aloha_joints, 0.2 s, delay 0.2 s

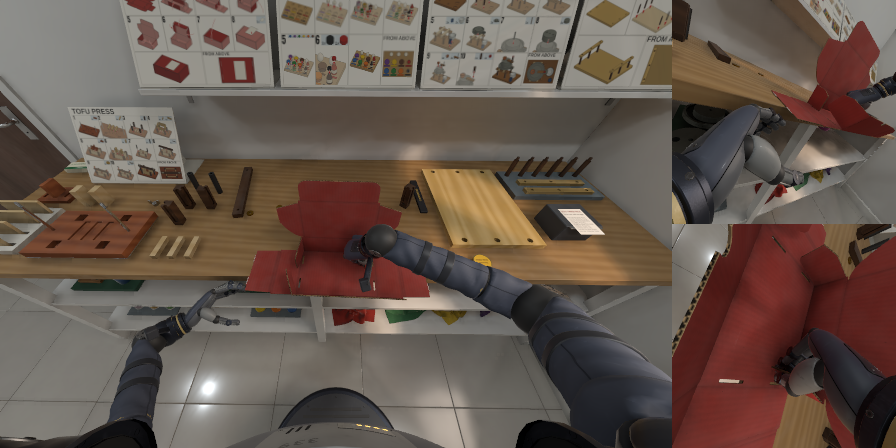R joints 46 29 -68 101 34 -72 -9, 516 -87 859, 22 -42 -88, 43 85 -30, 0, tips 14 35 124, 21 48 125, 3 47 122, -12 45 119, -26 50 108. L joints -7 19 22 67 108 -79 -43, 403 291 803, 5 -94 -33, -97 4 -26, 81, tips 15 1 124, 21 -94 125, 4 -95 125, -12 -95 121, -28 -96 107. Torso joints 761. Base. Head 0 48. Camera 126 1 1471, 67 0 -74, 0 -100 0
[-0.114, 0.325, 0.392, 1.176, 1.892, -1.375, -0.755, 0.84, 0.015, 0.001, 0.124, 0.021, -0.094, 0.125, 0.004, -0.095, 0.125, -0.012, -0.095, 0.121, -0.028, -0.096, 0.107, 0.797, 0.508, -1.193, 1.759, 0.588, -1.264, -0.150, 0.00, 0.014, 0.035, 0.124, 0.021, 0.048, 0.125, 0.003, 0.047, 0.122, -0.012, 0.045, 0.119, -0.026, 0.050, 0.108, 0.761, 0.000, 0.000, 0.000, 0.002, 0.839]

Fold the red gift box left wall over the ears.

[-0.207, 0.283, 0.352, 1.450, 1.809, -1.253, -0.549, 0.84, 0.015, 0.001, 0.124, 0.021, -0.094, 0.125, 0.004, -0.095, 0.125, -0.012, -0.095, 0.121, -0.028, -0.096, 0.106, 0.793, 0.498, -1.210, 1.726, 0.588, -1.267, -0.160, 0.00, 0.021, 0.079, 0.099, 0.018, 0.025, 0.112, 0.005, 0.043, 0.119, -0.012, 0.044, 0.119, -0.027, 0.050, 0.108, 0.761, 0.000, 0.000, 0.000, 0.005, 0.838]
